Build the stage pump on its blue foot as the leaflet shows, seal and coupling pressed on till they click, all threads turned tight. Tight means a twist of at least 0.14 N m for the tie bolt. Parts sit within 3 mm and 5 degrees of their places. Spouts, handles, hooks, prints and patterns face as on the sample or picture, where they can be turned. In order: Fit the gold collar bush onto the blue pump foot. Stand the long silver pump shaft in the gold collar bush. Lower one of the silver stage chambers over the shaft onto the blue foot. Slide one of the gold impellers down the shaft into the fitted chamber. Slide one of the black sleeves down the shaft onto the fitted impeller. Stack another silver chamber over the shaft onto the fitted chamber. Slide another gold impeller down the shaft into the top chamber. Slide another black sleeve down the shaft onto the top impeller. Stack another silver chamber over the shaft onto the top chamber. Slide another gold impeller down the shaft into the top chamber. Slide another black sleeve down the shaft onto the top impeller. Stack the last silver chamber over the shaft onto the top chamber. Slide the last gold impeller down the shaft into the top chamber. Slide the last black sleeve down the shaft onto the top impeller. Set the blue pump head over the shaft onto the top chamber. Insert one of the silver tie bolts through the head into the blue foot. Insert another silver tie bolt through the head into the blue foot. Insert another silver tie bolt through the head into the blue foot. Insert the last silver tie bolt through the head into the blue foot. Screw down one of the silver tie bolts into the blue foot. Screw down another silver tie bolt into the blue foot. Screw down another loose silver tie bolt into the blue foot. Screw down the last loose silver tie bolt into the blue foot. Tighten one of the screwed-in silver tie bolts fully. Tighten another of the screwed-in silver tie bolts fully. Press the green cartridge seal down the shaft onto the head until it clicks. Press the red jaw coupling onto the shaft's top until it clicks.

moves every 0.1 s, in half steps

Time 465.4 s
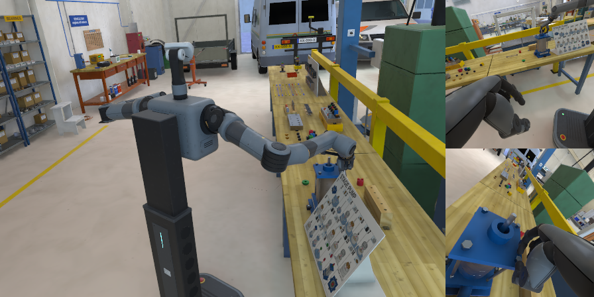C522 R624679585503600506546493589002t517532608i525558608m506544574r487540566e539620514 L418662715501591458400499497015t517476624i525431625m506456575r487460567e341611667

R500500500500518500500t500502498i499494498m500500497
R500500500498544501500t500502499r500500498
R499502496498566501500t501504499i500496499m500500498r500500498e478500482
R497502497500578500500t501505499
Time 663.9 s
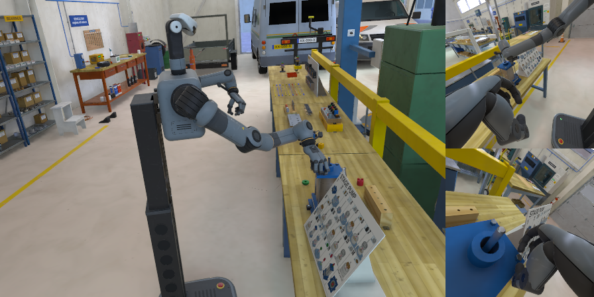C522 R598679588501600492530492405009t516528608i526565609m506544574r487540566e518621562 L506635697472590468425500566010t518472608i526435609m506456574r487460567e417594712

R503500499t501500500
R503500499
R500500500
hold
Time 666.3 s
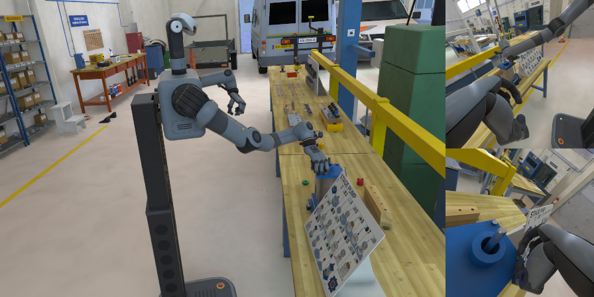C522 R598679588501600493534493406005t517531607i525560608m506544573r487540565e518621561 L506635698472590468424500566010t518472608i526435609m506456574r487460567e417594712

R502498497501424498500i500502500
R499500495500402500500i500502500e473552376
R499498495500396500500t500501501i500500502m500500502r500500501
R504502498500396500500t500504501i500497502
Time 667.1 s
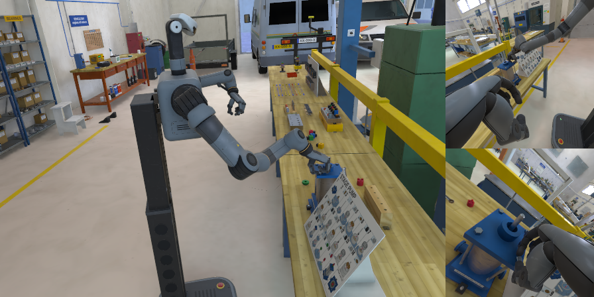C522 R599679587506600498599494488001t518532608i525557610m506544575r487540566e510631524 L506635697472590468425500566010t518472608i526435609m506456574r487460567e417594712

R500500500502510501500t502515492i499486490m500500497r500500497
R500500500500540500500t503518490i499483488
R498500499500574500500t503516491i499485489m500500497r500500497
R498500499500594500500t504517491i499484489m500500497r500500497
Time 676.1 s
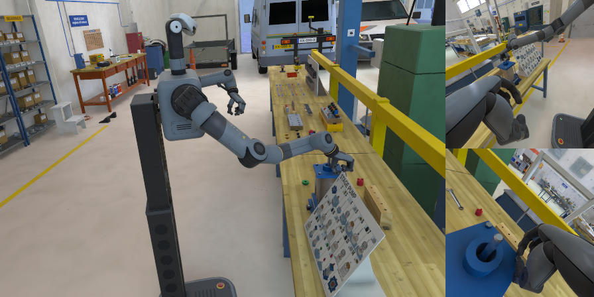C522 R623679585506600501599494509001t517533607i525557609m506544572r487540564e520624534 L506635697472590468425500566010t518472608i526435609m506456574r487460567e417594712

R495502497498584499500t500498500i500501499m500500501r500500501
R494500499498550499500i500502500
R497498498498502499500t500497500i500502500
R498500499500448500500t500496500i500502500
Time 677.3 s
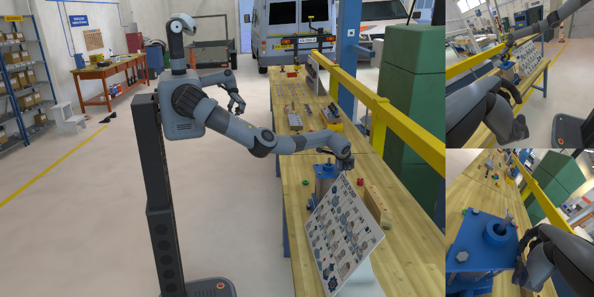C522 R623680586504600505560494580005t517532608i525564609m506544575r487540567e529613531 L506635697472590468425500566010t518472608i526435609m506456574r487460567e417594712

R498500499500506500500t501503497i500495498m500500499r500500499
R500500500500518500500t502510494i499488494m500500497r500500497
R501500498499544502500t503518490i499482489
R498500499500566500500t503517492i499486492m500500497r500500497
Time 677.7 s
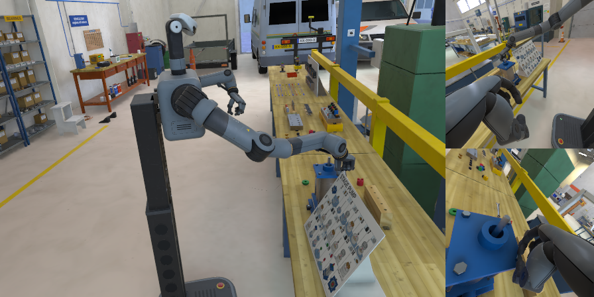C522 R623680585504600503576495564001t517533606i525559607m506544572r487540564e526616529 L506635697472590468425500566010t518472608i526435609m506456574r487460567e417594712

R498500499501580498500t503519491i499484491m500500497r500500497
R498500499501588498500m500500497
R499500497500596500500t503509496i500492496m500500499r500500499
R499502497500598500500t502501499i500498499m500500502r500500502e491514567
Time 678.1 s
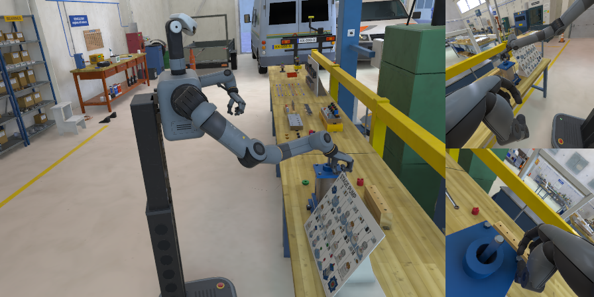C522 R623679584505600500600495504000t514535607i525558608m506544569r487540562e520624535 L506635697472590468425500566010t518472608i526435609m506456574r487460567e417594712

R498502499498574499500t502500499i500500499
R496500502498536499500t502498500i500502500
R497496501t501498500i500502500
R498492496t500496500i500503500
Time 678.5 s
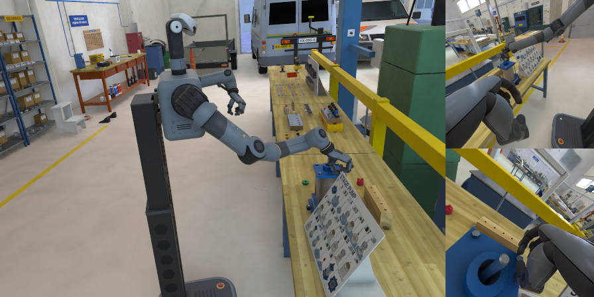C522 R622679585506600498598494479002t516533606i525560608m506544572r487540564e519625542 L506635697472590468425500566010t518472608i526435609m506456574r487460567e417594712

R499486497t500496500i500504500m500500501r500500501
R498478499t501496501i500504501m500500502r500500502
R500478500t501497501i500503501m500500503r500500502
Ri500502501
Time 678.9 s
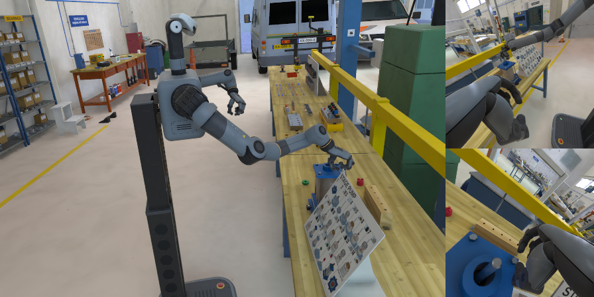C522 R622675584506600498598494479008t517529607i526564608m506544574r487540566e520624541 L506635697472590468425500566010t518472608i526435609m506456574r487460567e417594712

Rr500500501
R500500500
hold
R500500500500478500500
R502500501500446500500
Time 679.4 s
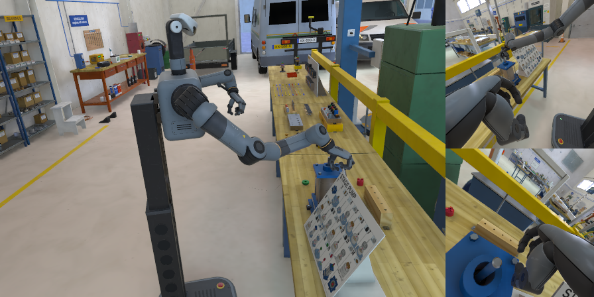C522 R622675585506600498599494485009t517528607i526565609m506544575r487540566e519625539 L506635697472590468425500566010t518472608i526435609m506456574r487460567e417594712

R502502501500426500500
R503502499501420498500
R503502499503420499500
R504502500502420501500
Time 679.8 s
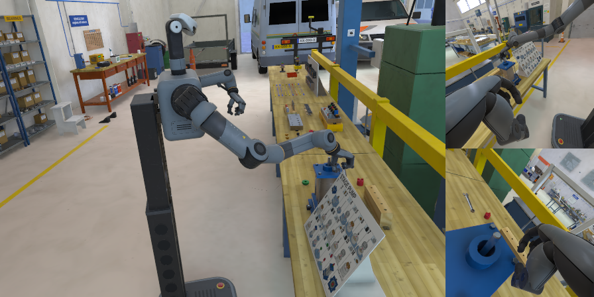C522 R623676585506600502591494540009t517528607i526565609m506544575r487540566e521622529 L506635697472590468425500566010t518472608i526435609m506456574r487460567e417594712

R504504500500420500500
R503504502500422500500
R501506503502440501500
R501506503503470499500
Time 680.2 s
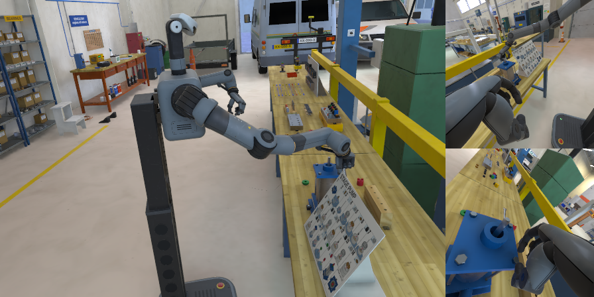C522 R623677585504600505558494581009t517528607i526565609m506544575r487540566e529612530 L506635697472590468425500566010t518472608i526435609m506456574r487460567e417594712

R500510500502492501500
R498510499
R499510502t500505500i499496500
R501510503
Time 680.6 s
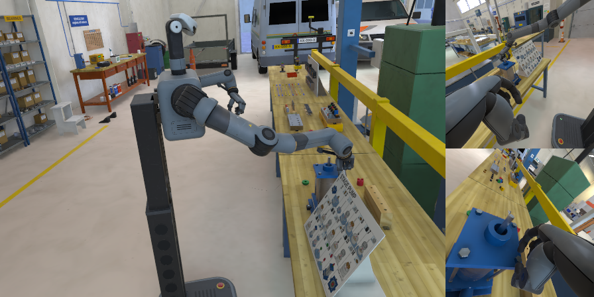C522 R623679586503600506555493583008t517529607i526564609m506544575r487540566e530611532 L506635697472590468425500566010t518472608i526435609m506456574r487460567e417594712

R503506502500502500500i499495500
R502502501500504500500t500499500i499495500
R500502500500506500500t500496500
R500502500500506500500i499495500
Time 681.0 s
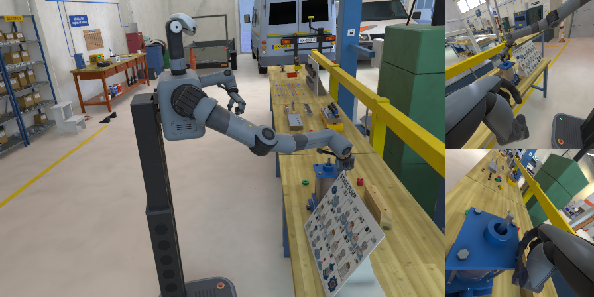C522 R624680586503600506557493582004t517531607i525558609m506544575r487540566e529612533 L506635697472590468425500566010t518472608i526435609m506456574r487460567e417594712

R500502500500508500500i499495500
R500500500500508500500i500498500
R499502497500516500500t501508497i499493495m500500499r500500499
R499502495500534500500t503518493i499486490m500500497r500500497
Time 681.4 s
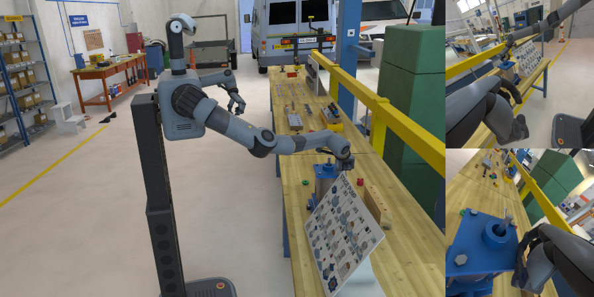C522 R624680586504600505563494577003t517529607i525554609m506544575r487540566e528613531 L506635697472590468425500566010t518472608i526435609m506456574r487460567e417594712

R499502495500548500500t504524488i499481484
R498502496500552500500m500500497r500500497
R498502496500552500500t504524487i498478483m500500497r500500497
R498502496501554498500t505524487m500500497
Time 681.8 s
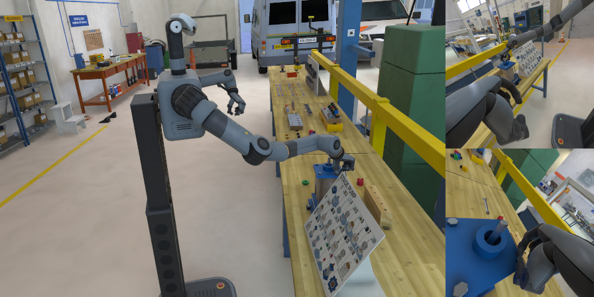C522 R623680586505600503587494549001t515532607i525555609m506544571r487540563e523620529 L506635697472590468424500566010t518472608i526435609m506456574r487460567e417594712

R498502496499554497500i498477482m500500497r500500497
R499502495500554500500m500500497r500500497
R499504495500542500500e494508522
Rt510523486m500500497r500501498
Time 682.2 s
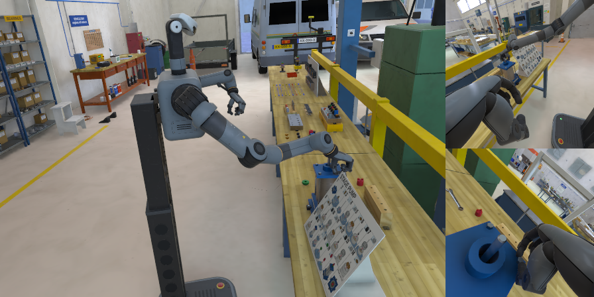C522 R623680586507600501599493515000t511533607i525555610m506544567r487540559e520624534 L506635698472590468425500566010t518472608i526435609m506456574r487460567e417594712

R500504493500506500500
hold
Ri498477481m500501498r500501499
R500502493t506513494i499487491m500500499
R500500493499500502500t500499500i500499500m500500501r500499500
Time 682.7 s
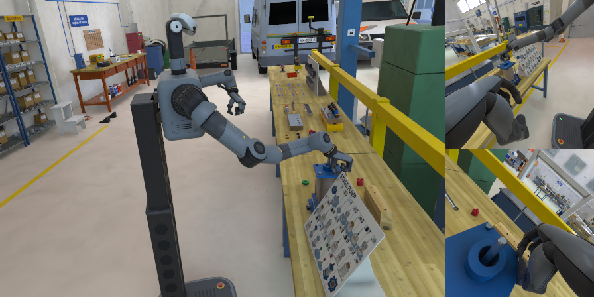C522 R623680586507600501599493513000t511533607i525555610m506544564r487542557e520624534 L506635698472590468424500566010t518472608i526435609m506456574r487460567e417594712

R500496493i500501500r500499501
R497492494t500498500i500502500
R495484493t500497500i500502500
R496476495t500496500i500502499
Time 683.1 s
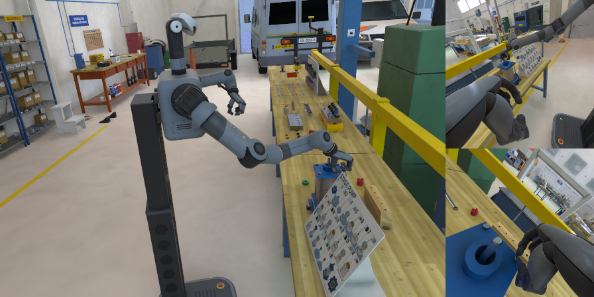C522 R623677584506600501599494512004t511530607i525558610m506544566r487541558e519624533 L506635697472590468425500566010t518472608i526435609m506456574r487460567e417594712

R498478499t502493500i501509498m500499503r500500503
Rt504496500i501508499m500500506r500499505
R500496504t505499500m500500506r500499506
Ri500501500m500500506r500500505 L499500502
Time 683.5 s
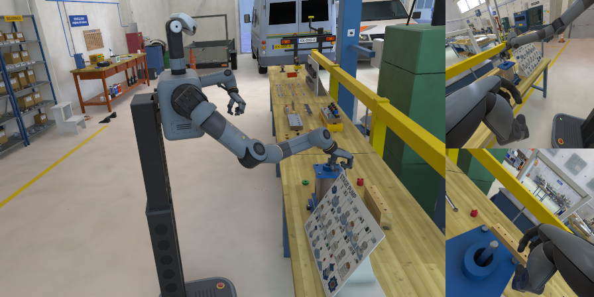C522 R623675585506600501599494513012t515526607i526566609m506544571r487540564e520624532 L506635697472590468425500566010t518472608i526435609m506456574r487460567e417594712

hold
Rt501501500r500500502
R501500498500496500500t501500500m500500501 L501500498
R501502498500472500500t501502500i500497499
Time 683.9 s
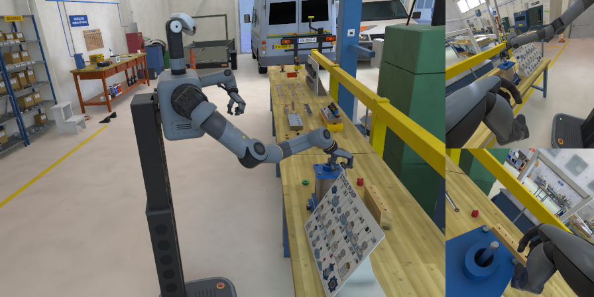C522 R623675585506600501598494516011t517527607i526565609m506543574r487540566e520624532 L506635697472590468425500566010t518472608i526435609m506456574r487460567e417594711

R503502499500448500500t500501500i500499500
R504502498500436500500t500501500
R504502498500436500500
R503504499500444500500
